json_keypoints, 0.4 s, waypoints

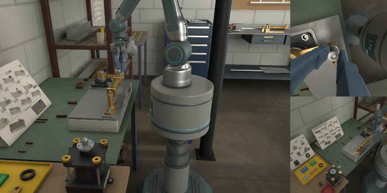R 344 -90 1004, -9 5 -99, -87 48 10, 23. Base. Camera 67 1256 1441, 10 -91 -41, -99 -11 0
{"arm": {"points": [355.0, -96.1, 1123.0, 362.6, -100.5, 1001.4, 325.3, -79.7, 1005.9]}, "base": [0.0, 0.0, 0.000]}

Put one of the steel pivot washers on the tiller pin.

{"arm": {"points": [354.4, -98.5, 1122.4, 351.9, -98.2, 1002.0, 334.5, -88.5, 1004.1]}, "base": [0.0, 0.2, 0.000]}
